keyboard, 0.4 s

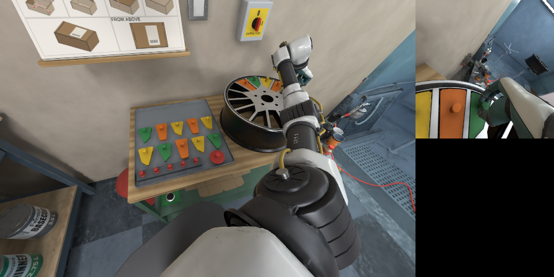R 458 393 651, 0 100 0, 94 0 34, 9, tips 15 34 124, 24 58 125, 6 59 125, -10 40 62, -20 38 55. Base. Head -40 49. Camera 1371, 4 80 60, 100 -5 0

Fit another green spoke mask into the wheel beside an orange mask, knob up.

> z14 thumb 0 -17 2 index 1 12 2 middle 0 13 2 ring 0 0 1 little 0 0 1
